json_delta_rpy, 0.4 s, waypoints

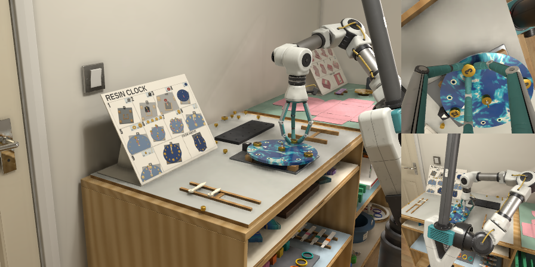R 424 10 889, -1 0 -100, -56 83 0, 24, tips 0 -17 199, 16 10 199, -17 10 199. Base. Camera -316 1467 1418, 60 -74 -30, -78 -63 0

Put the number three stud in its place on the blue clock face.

{"arm": {"position": {"x": -0.1, "y": 0.4, "z": -0.1}, "grip": 0.15, "thumb": {"thumb_x": 0.0, "thumb_y": -1.0, "thumb_z": 0.0}, "index": {"index_x": 0.6, "index_y": 0.0, "index_z": 0.5}, "middle": {"middle_x": -0.6, "middle_y": 0.5, "middle_z": 0.5}}, "base": {"forward": -0.2, "left": 0.1, "turn_left": 0.0}}
